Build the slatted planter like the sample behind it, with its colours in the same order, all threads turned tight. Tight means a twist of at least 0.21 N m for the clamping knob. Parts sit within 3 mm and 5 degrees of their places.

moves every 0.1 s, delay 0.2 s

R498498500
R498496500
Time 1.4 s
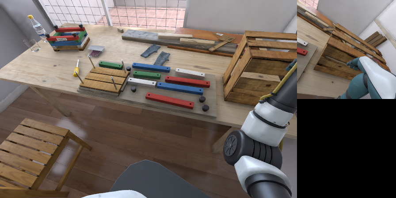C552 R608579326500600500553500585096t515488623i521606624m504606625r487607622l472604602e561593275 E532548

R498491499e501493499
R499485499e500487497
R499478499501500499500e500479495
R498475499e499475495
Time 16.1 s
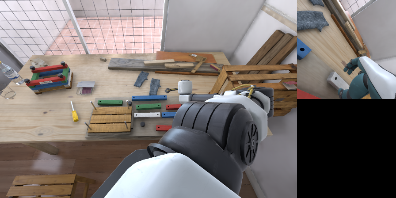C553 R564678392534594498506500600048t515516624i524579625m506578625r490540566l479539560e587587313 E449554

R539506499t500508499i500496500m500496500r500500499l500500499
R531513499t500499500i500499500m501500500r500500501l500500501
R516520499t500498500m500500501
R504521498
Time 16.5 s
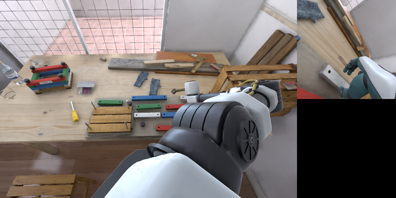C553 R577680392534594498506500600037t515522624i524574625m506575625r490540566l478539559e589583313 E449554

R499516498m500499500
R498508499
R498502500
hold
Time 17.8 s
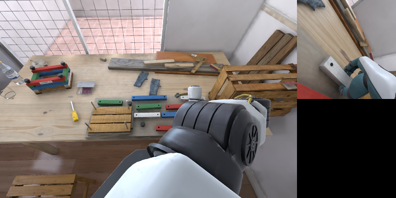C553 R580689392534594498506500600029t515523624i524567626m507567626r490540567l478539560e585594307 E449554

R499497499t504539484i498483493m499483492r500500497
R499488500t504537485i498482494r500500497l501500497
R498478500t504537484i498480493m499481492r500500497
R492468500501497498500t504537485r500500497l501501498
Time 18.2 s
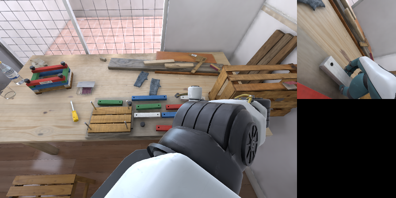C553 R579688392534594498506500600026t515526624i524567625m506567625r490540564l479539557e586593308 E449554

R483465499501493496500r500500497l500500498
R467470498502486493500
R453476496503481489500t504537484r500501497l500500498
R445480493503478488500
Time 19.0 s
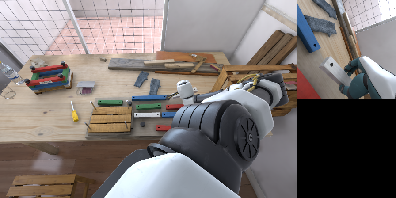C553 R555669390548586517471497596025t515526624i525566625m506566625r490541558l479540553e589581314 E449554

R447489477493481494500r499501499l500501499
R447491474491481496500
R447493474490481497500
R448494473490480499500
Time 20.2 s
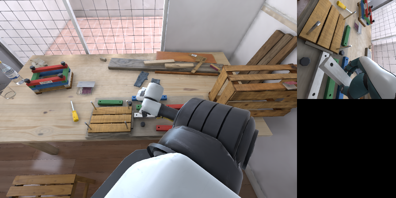C553 R494659361529591529409517538025t515526624i525566625m506566625r490542556l478541551e566619294 E449554

R453483477499477510500
R459486481500481509500
R469493485501486507500
R482503491501492504500
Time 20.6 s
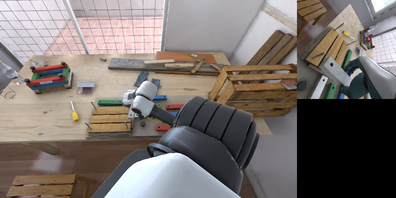C553 R475653353507594533400505507025t515526624i525566625m506566625r490542556l478541551e556625291 E449554

R493509496
R499508499
hold
hold
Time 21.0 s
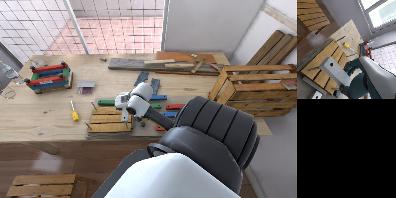C553 R469655350499594534400500498025t515526624i525566625m506566625r490542556l478541551e552627288 E449554

hold
R498499499
R498501499
R497503500
R497505500
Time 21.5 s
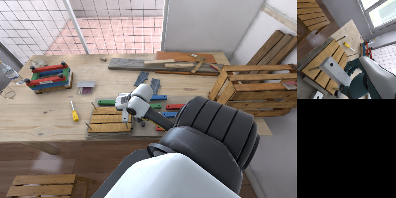C553 R468656350499594534400500498025t515526624i525566625m506566625r490542556l478541551e552627287 E449554

R498505500
R499505499
R499504499
R499504499
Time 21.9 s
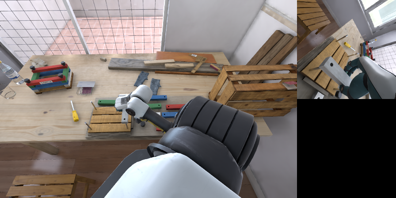C553 R468658350500594534400500498025t515526624i525566625m506566625r490542556l478541551e551628286 E449554

R499504500
R499504500
R499504499
R499504499
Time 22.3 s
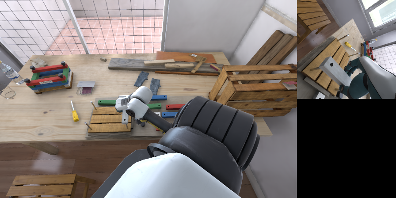C553 R468660350500594534400500498025t515526624i525566625m506566625r490542556l478541551e551628285 E449554

R499504499
R499503499
R499502499
hold
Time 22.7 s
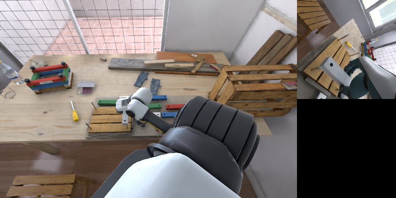C553 R468662350499594534400500498025t515526624i525566625m506566625r490542556l478541551e550628284 E449554

hold
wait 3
R499500500
hold
Rt505537484i496480493m499482493r500501500
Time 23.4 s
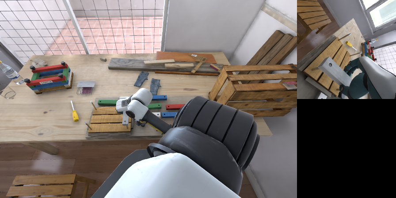C553 R468663350499594534400500498025t515526624i525566625m506566625r490542556l478541551e550629284 E449554

hold
hold
R499499500
R499498499
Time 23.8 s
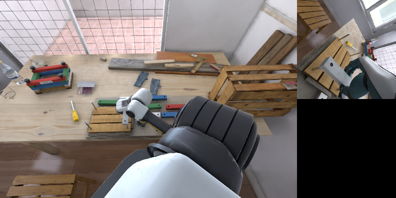C553 R468663350500594534400500498026t515526624i523566625m506566625r490543556l478541551e550628284 E449554

R499497499
R499497498500501500500
hold
hold
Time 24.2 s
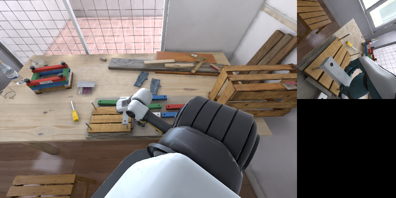C553 R468662350499594534400500498026t515526624i523566625m506566625r490543556l478541551e550628284 E449554

hold
hold
R500500499
R500500499500501500500
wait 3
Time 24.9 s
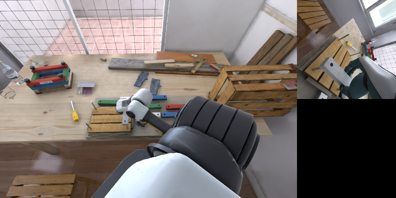C553 R468663349500594534400500499025t515526624i523566625m506567625r490543556l478541551e551629283 E449554

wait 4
R500506500499500500500
R500515500498500500500
R500525500
R499530499
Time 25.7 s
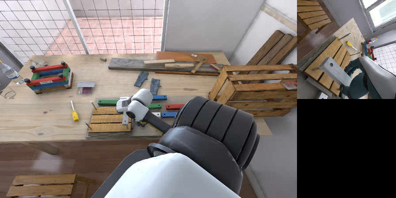C553 R468664350499594533400500499025t515526624i523566625m506567625r490543556l478541551e551628284 E449554

R499532499
R499530499
R499523499
R499515499
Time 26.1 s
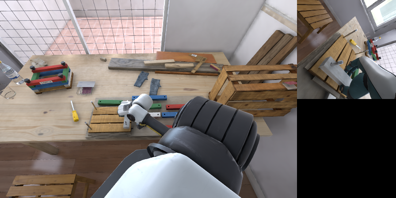C553 R468676349500595532400500499026t515526624i523566625m506567625r490543556l478541551e548630280 E449554

R499507500
hold
hold
Rt503529490i499485496m500486495
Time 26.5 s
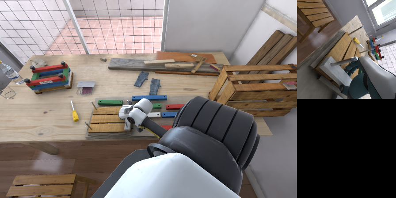C553 R468682349500595532400500499026t515526624i523566625m506566625r490543556l478541551e547630279 E449554

Rt501510498i500495499m500495499
Rt500499500i500501500m500501500
R500497499t500497500i499503500m499503500
R500488499t500496500i499505500m500505500
R500479500t500489500i500513500m500512500r500498503l500500503
R501475500499504502500t500491500i501509500m500509500r500497504l500499503
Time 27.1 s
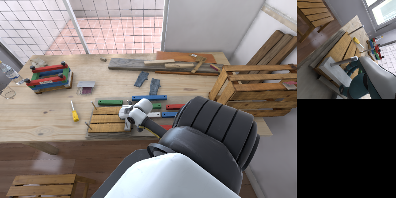C553 R469682349500595532400500499031t515523624i523569626m506569626r490543556l478541551e548630280 E449554

R504478501498509505500t500495500i501505500r500500505l501498506
R509485503496516508500r500500503l501499503
R513492504494521511500t500501500r500500502l500500503
R515496505493525513500m500499500r500500502l500500502
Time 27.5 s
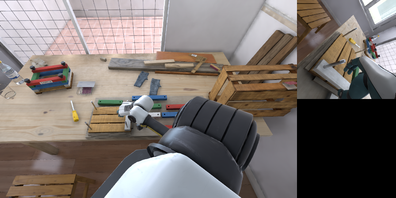C553 R470673350498595531400496507050t515514624i524579626m506579626r490541561l478540556e553628281 E449554

R515497505492526513500r500500502
R515498505492527512500r500500502
R514499504491527511500r500500502l501500501
R514499505490527511500
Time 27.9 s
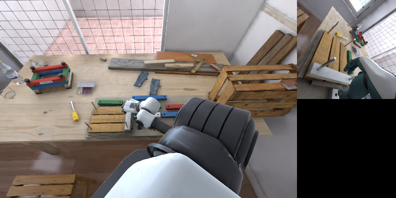C553 R476672352491597523410482540048t515515624i524579626m506578626r490541563l478540558e561625278 E449554

R514499505490527511500r500499501
R515500505490527510500r500499501l500499501
R515501505489527509500
R515501505488527508500
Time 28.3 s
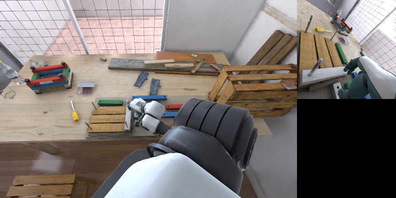C553 R482672354483597514434478572048t515515624i524579626m506578626r490541565l479540559e566623276 E449554

R515501506487527508500
R514500506487527507500
R514501505487526506500
R511503504489522505500
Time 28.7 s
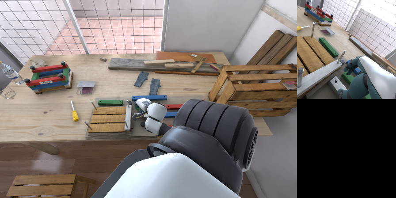C553 R488673355475597506467486593048t515515624i524579626m506578626r490540566l479539560e568621277 E449554

R509506503491518504500
R505512502494511502500
R501515501
R499511500
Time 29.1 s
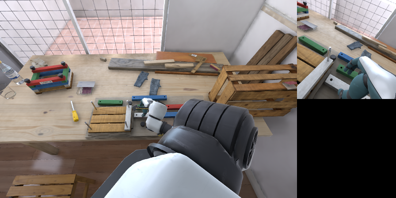C553 R492675357469595500495499600048t515515624i524579626m506578626r490540566l479539560e568621278 E449554

R499504499500500500500
hold
hold
hold
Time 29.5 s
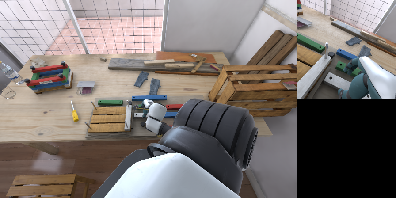C553 R492679357469595499497500600048t515515624i524579626m506578626r490540566l479539560e566622277 E449554

hold
R498499500
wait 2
R498499500
hold
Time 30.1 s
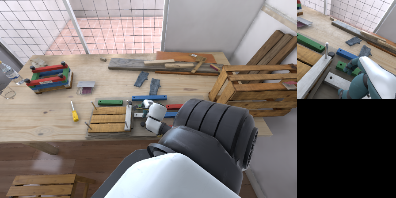C553 R492679357469595499497500600048t515515624i524579626m506578626r490540566l479539560e566622277 E449554

hold
hold
R499505500t500503500i500498500m500498499
R499513500t501511499i500495499m500494498r500500498l500501498
R499518500t501504500i500498500m500497500r500501500l500500499
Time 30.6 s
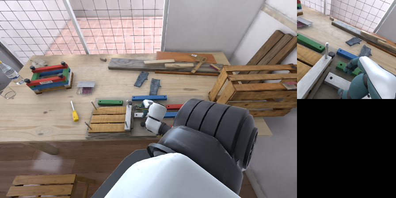C553 R492679357469595499497500600047t515515624i524578626m506578625r490540566l479539560e566623277 E449554

R499518500t501511498i499494499m500494499r500500498l501500498
R499516500t500496501i500500501m500502501r500500501l501500501
R499513500i500501500
R499506500t499494501
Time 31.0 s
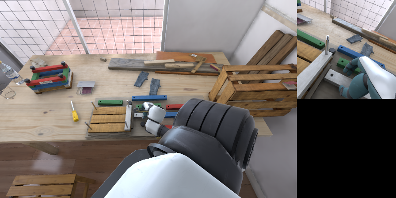C553 R492687357469595499497500600033t516524623i523573625m506572625r490540564l479539558e562624276 E449554

R499502500r500500501
hold
hold
hold
Rt500506500i500495500m500495500
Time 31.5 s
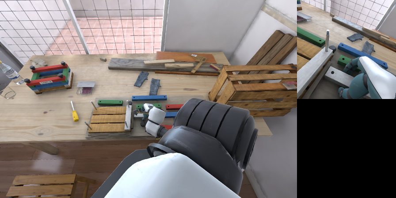C553 R492689357469595499497500600042t515518625i524576625m506576625r490540566l479539560e561625275 E449554

hold
Rt500505500i500495500m500495500
Rt500505500i500495500m500495500
Rt500504500i500496500m500495500
Rt500501500i501500500m500499500
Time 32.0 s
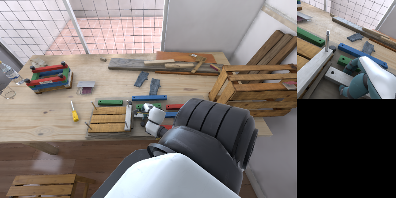C553 R492689357469595499497500600031t515524625i524570625m506570625r490540566l479539560e561625275 E449554

Rt501515496i499494498m500494497r500500499l500500499
Rt503529489i498487496m500487494r500500497l500500497
Rt504538483i497481494m499482492
Rm499482492r500500497l501500497
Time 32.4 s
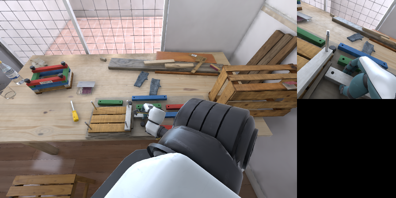C553 R492689357469595499497500600027t515527624i523568625m506568625r490540565l479539558e561625275 E449554

R499493499i498480494m499481492r500500497
R499483499r500500497l501501498
R496471498501498499500r500500497l500500498
R492462496501495499500
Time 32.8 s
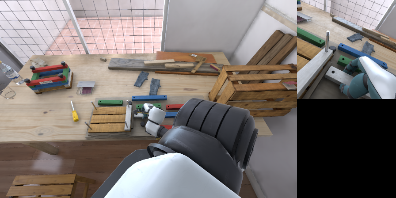C553 R492686357469595499497500600025t515528624i523569625m505568625r490540561l479540555e563624275 E449554

R484456491501489498500r500501497l500500498
R474454484502481496500
R466455480502475495500
R462457479501473496500r499501498l500501499
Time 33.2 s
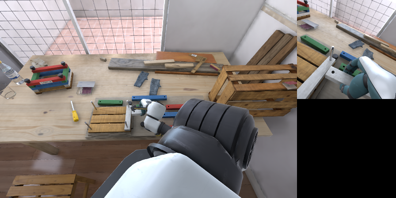C553 R487670353472596497483498599025t515528624i523569625m505568625r490541558l479540553e565623277 E449554

R458461481501472497500
R454468484500471497500
R450477489500470497500t503535485r500502499l500501499
R446484493499470498500
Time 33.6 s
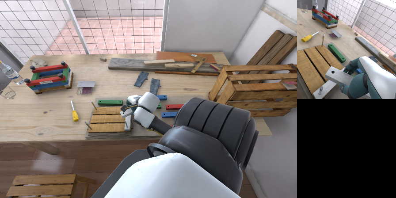C553 R472656346480597489448498585025t515528624i523569625m505568625r490542556l478541552e554628279 E449554

R444491496499471499500
R441495498498471499500
R440498499498470499500
R441499499497471500500
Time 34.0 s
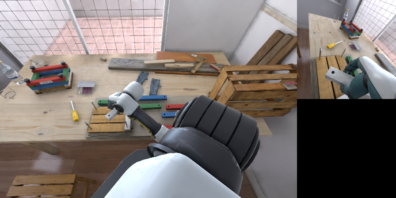C553 R451652343488597481419501558025t515528624i523568625m505568625r490543556l478542551e529632286 E449554

R441499499497471501500
R441499499496471502500
R445499499496473503500
R453502499496477503500
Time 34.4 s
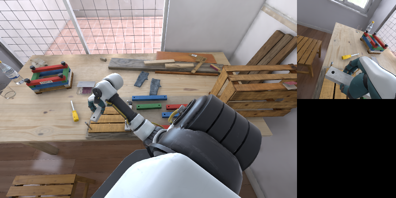C553 R428652343497596473402503521025t515528624i523568625m505568625r490543556l478542551e505627296 E449554

R468506498498485502500
R485510498499493501500
R496510498
hold
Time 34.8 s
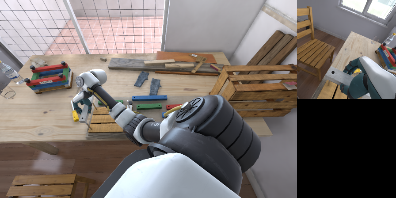C553 R414654342501595469400501498025t515528624i523568625m505568625r490543556l478542551e491619302 E449554

hold
R501499499501500500500
R500499499
hold
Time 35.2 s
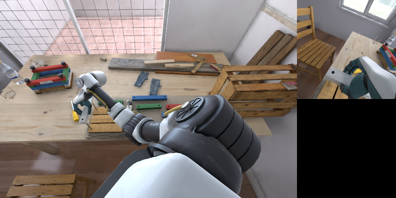C553 R414656342501595469400500498025t515528624i523568625m505568625r490543556l478542551e491619302 E449554

hold
R502499498500500502500
R503501497499499504500
R503503498
R501504499
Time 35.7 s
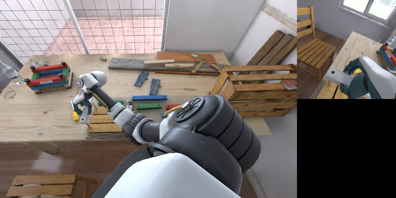C553 R415656342500595469400499497025t515528624i523568625m505568625r490543556l478542551e493620302 E449554

R500504499
R500504498
R500503498
R500504498
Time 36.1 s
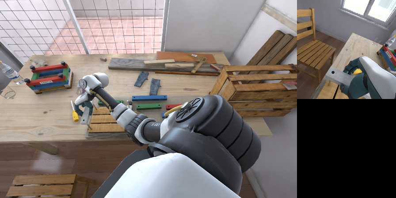C553 R415659342498595468400497497025t515528624i523568625m505568625r490543556l478542551e493620302 E449554

R500504499
R500504499
R500503499
R500503499
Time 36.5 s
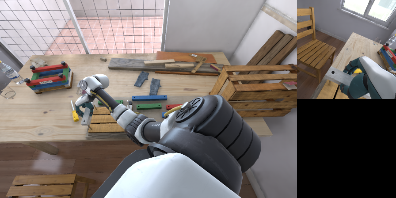C553 R415661342498595468400497497025t515528624i523568625m505568625r490543556l478542551e493620302 E449554

hold
hold
hold
hold
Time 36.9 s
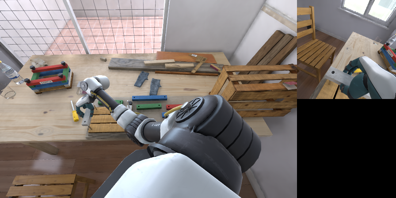C553 R415662342498595468400497497025t515528624i523568625m505568625r490543556l478542551e493620302 E449554

hold
R501498498
hold
R501498498
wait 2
R500506498500500498500
R499514498501500497500
R499524498501500497500t503535485i498479493
R500530499
